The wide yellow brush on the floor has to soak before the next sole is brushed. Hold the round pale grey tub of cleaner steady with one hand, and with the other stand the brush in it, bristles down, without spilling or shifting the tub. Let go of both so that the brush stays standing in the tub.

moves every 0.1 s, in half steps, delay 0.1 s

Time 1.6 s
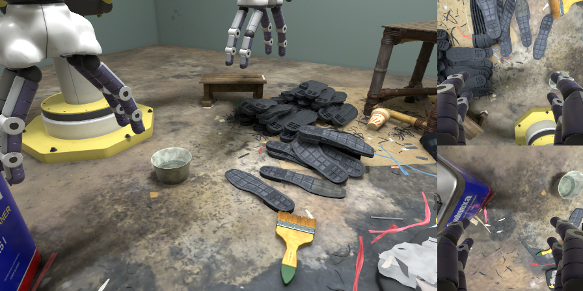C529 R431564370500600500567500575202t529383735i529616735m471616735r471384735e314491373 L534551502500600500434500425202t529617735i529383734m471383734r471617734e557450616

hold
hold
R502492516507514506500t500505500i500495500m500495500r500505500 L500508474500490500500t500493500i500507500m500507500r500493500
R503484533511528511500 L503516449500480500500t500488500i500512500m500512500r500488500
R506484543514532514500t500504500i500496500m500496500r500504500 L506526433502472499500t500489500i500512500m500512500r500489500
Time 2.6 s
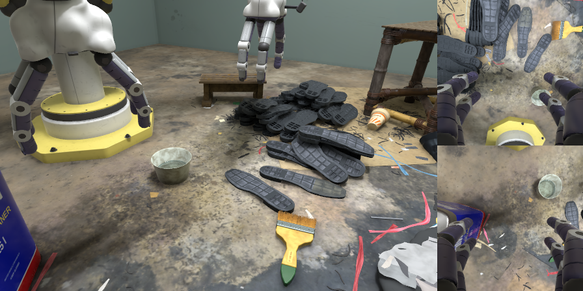C529 R432560383490598516587501550191t529391735i529608735m471608735r471392735e323489375 L535558481498600500458499409168t529599735i529406735m471406735r471594735e564486595

R502508549522534506500t500500499i500502499m500502499r500498499e497498497 L502528409499466496500t500492500i500511500m500511500r500489500
R503510544521534504500 L503528410499468496500t500491500i500511500m500511500r500489500
R502508536519528503500 L503522426499474496500t500491500i500512500m500512500r500489500
R500508526515518500500i500501500m500501500r500499500 L501516450499482496500t500491500i500512500m500512500r500489500
R502504521510510498500e485468489 L502508467497486497500t500491500i500512500m500512500r500488500e498504473
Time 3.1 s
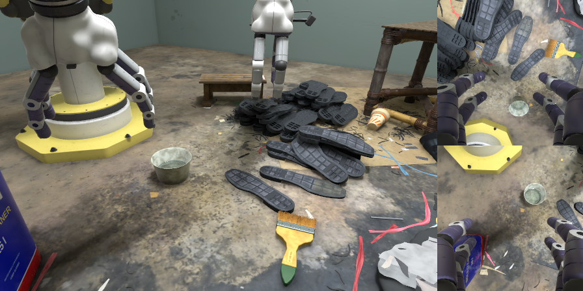C529 R433562396492593535598501520192t529391734i529608735m471608735r471392735e322490375 L536565458499600501488501401133t529584735i529426735m471426735r471575735e562507571

R500506517508510499500e486402480 L501508471497488497500t500490500i500512500m500512500r500488500e503490481
R499504513509512501500e491386482 L503510471497490499500t500490500i500512500m500512500r500488500e503490480
R498504512511514500500e488406487 L502510467497488499500t500490500i500512500m500512500r500488500e499502475
R498510522514520499500e488404492 L502516452497482499500t500489500i500512500m500512500r500488500
R499514535518528497500e490388496 L502520430499474498500t500489500i500512500m500512500r500488500
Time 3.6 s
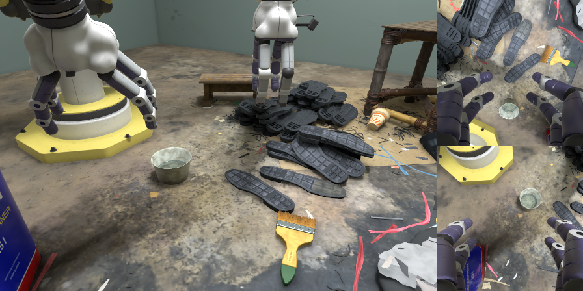C529 R433564401495590543599501510192t529391734i529609735m471609735r471391735e321472372 L537567450499600501499501400098t529568735i529444735m471444735r471556735e562507563

R499516539520534496500e487392501 L503524415499468498500t500488500i500512500m500512500r500488500e488518421
R498520538520536496500e483422500 L504526414499466498500t500488500i500505500m500505500r500494500e489506425
R496524538522536496500e475446497 L506526412497466497500t500488500i500504500m500504500r500495500e485510426
R496524538521536494500e470464495 L506524412497466497500t500493500i500501500m500501500r500499500
R496528538520536492500e461484490 L504526412497466497500t500495499i500511498m500511498r500489498
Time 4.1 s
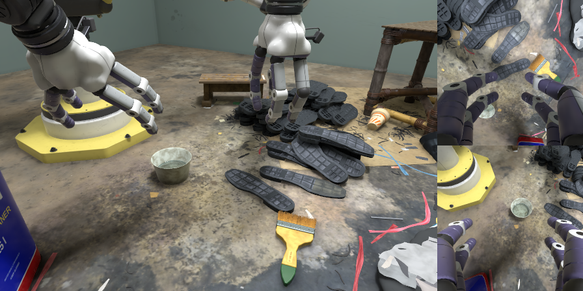C529 R434568411508583556599501483192t529391734i529609735m471609735r471391735e319450372 L538573431499600502525502403068t529550735i529456735m471456735r471544735e558512544

R497526540520536492500e456496487 L504526412497466497500t500497500i500501500m500501500r500499500
R495530541522536489500e450514483 L503528410497466497500t500494499i500506499m500506499r500493499
R496530543521536487500e436526480 L505528410496466495500t500497500i500496501m500496501r500504501
R494530539518534486500e434542479 L504526412496466495500
R496530543518534486500e430550481 L504524412496466495500
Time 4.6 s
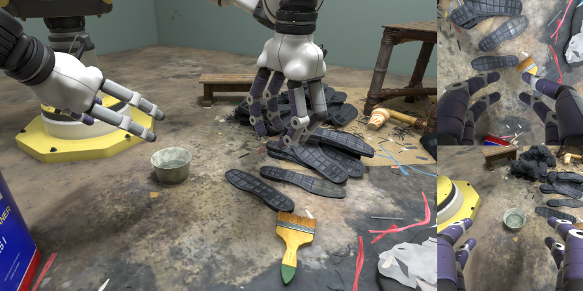C529 R434575423535570563587500451192t529391734i529609735m471609735r471391735e309449370 L539581407498600502556503417056t529542734i529461734m471461734r471539734e550517523

R496532543518536486500e435554483 L504528412496466495500
R494534543517536484500e434562486 L506526412496466495500
R493536542517536483500e428578488 L506526412496466495500
R495534541517534483500e421602491 L506526412496466495500
R495534541515534483500e412620496 L503524417495468493500
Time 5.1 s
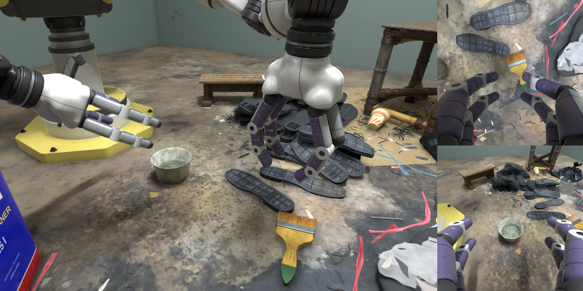C529 R435583433561555557568500427192t529391734i529609735m471609735r471391735e294462366 L540587384498600502578503438058t529542734i529459735m471459735r471542735e538518502

R494534539513532484500e407638505 L504526425495470493500
R494528535509528484500e405644516 L504518434495474493500
R496524527507524486500 L503514447496480495500
R497522525507520486500 L500512457496484495500
R496520523507520486500 L503510464496486495500
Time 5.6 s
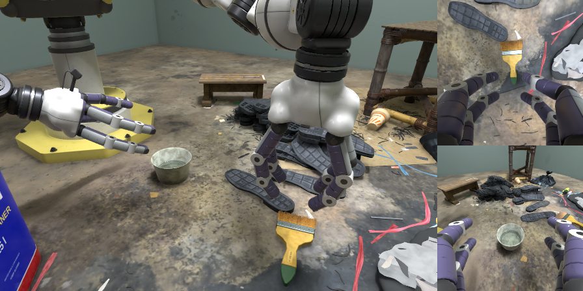C529 R435589441579543544548500413192t529391734i529609735m471609735r471391735e275491368 L540593368498600502591503458058t529542734i529459735m471458735r471542735e526514484

R496516517504516490500 L501508471496490495500
R495510509
R500500500 L501502497
hold
hold
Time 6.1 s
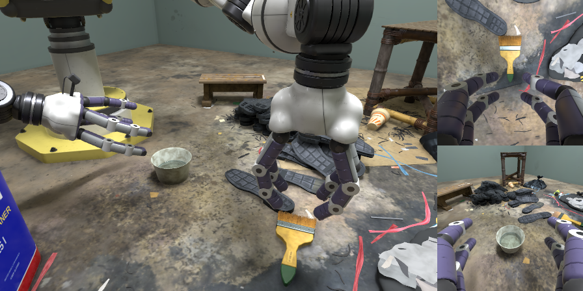C529 R435592444584538538541500409192t529391734i529608735m471608735r471391735e264511374 L541594363500600500593500463058t529542734i529459735m471458735r471542735e522513479

hold
R500502500 L500502500
R499514503502500499500e496520501 L501518502501500502500e506504500
R497532503e497540497 L499540503e517520500
R497554503e498560494 L500560504503500501500e525538503
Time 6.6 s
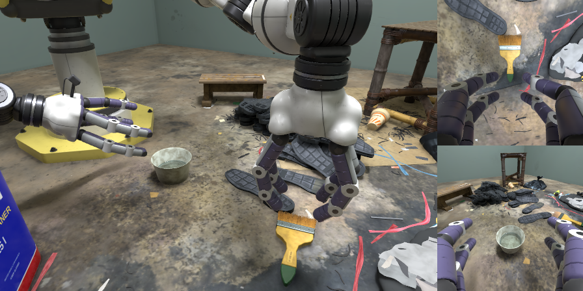C529 R435593444584538538541501409192t529391734i529608735m471608735r471391735e263512375 L541596363500600500593500463058t529542734i529459735m471458735r471542735e523513479

R499562503502500499500e498570494 L497566503e527548504
R501552502e498566494 L500552500e527544502
R500544500e497558493 L502542499e525540503
R500538500e498552490 L500536500e524540501
R500540500e496556491 L502540499e524540501
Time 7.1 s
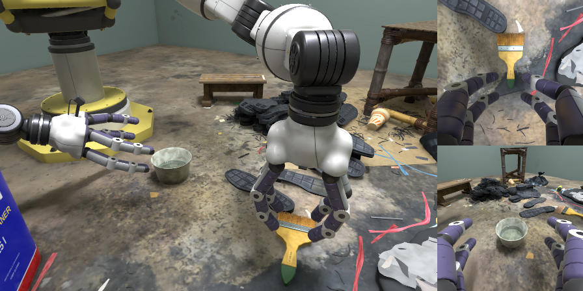C529 R435607445584537539541501409192t529391734i529608735m471608735r471391735e263527373 L540611364500600501593500463058t529542734i529459735m471458735r471542735e529524480

R501538497e493560492 L501534497e526538500
R503528497498500501500e484568498 L500522496e528534500
R502512495497500499500e482556503 L502502495498500501500e524520501
R501496497e487528505 L502490495e513502501
hold
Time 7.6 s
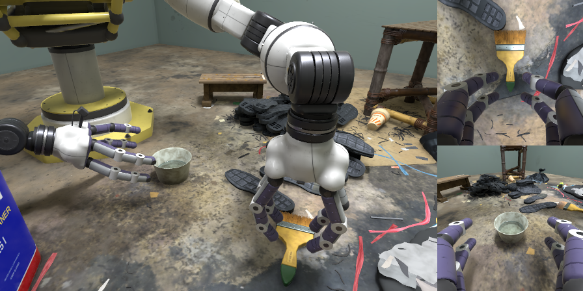C529 R435614444584538538541500409192t529391734i529608735m471608735r471391735e261542371 L541617363501600500593499463058t529542734i529459735m471458735r471542735e536534481

hold
L500514504
R500504500t500503500i500498500m500498500r500502500 Lt500498500i500503500m500503500r500497500
R512514504t500513500i500489500m500489500r500512500 L500514500i500504499m500504499r500496499
R526538511i500489500m500489500 L500540500500498500500t500499500i500502500m500502500r500498500
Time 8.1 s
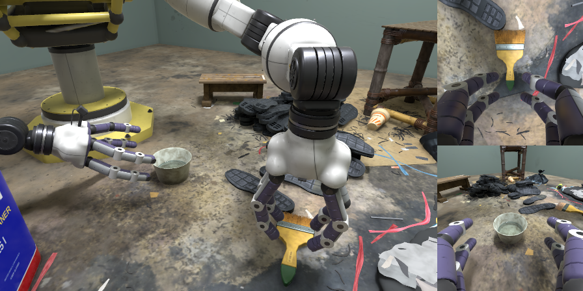C529 R435613444585537538541500409187t529394734i529607735m471607735r471393735e260543372 L541615363500600500593500463056t529541734i529460735m471460735r471540735e536533481

R540564520t500499500i500499500m500499500r500501500 L496574501t500498499i500504499m500504499r500496499
R551574525i500500499m500500499r500500499 L496582501500496500500t500499500i500501500m500501500r500499500
R558566526t500499500i500497500m500497500r500502500 L497574499t500498500i500504499m500504499r500496499
R556554527t500505500r500504500 L501566502t500494499i500509498m500509498r500491498
R549538521t500503500i500499500m500499500 L500552500t500500501i500500501m500500501r500500501
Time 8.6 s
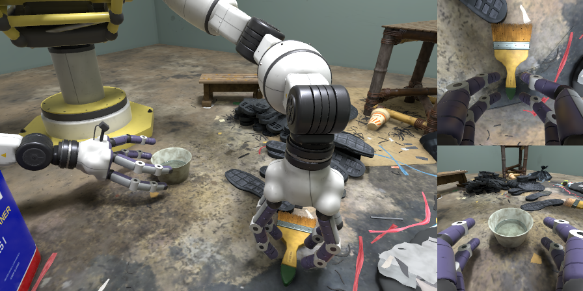C529 R447629449584537539542500409173t529399735i529597735m471597735r471402735e272553376 L540632363499600501594501465048t529538734i529464734m471464734r471536734e532538479

R542526518t500506501i500492501m500492501r500508501 L498542501t500501500i500496501m500496501r500504501
R531518513t500501500i500500499m500500499r500501500 L498532501
R524512512t500504501i500493501m500493501r500506501 L501524502
R515506505t500500499i500503499m500503499r500497499 L501520502500498500500
R506504504i500503500m500503500 Lt500501501r500502501
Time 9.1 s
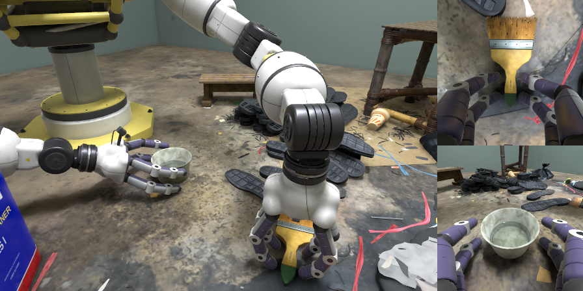C529 R456634453584537539542500409162t529405735i529592735m471592735r471408735e282561380 L540639363500600500594500465049t529537734i529463734m471463734r471536733e530541479

Rr500496499 Lt500499500i500504499m500503500r500499500
Lt500496500i500508498m500507499r500494499
Lt500493499i500512497m500511498r500490498
Lt500488497i500516495m500519495r500484495
L495514504501500502500t500485496i500519494m500520494r500481494
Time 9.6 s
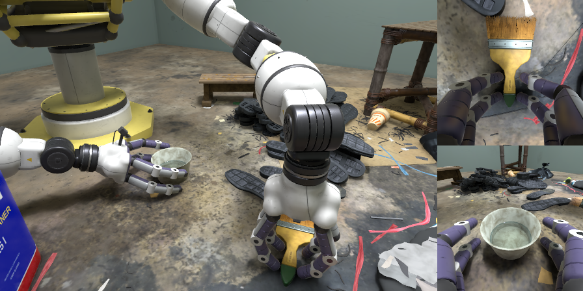C529 R456634454585537538541500409166t529404734i529596735m471596735r471405734e282563382 L541639363500600500594500466040t529535733i529470732m471468733r471530732e530541479

Lt500486496m500517495
Li500512497m500516496r500482495
Lt500492498m500516495
hold
Rt500505500i500498500m500498500r500503500 Li500511496
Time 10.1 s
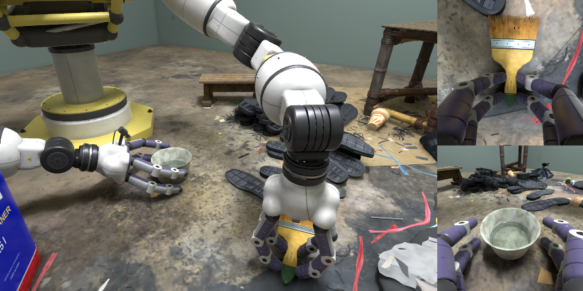C529 R457634453585537538541500409166t529404734i529596735m471596735r471405734e282563382 L541640363500600500594500466022t529527731i529479731m471474732r471528732e530541480

Rt500508500i500496500m500496500r500505500 L497496503
R503498501t500506500i500496500m500496500r500506500 L497476503
Rt500502500i500495500m500495500r500506500 L496442506499506503500
Ri500495500m500495500r500506500 L493412509493512505500r500481494
Ri500495500m500495500r500506500 L486402519490520506500r500482494
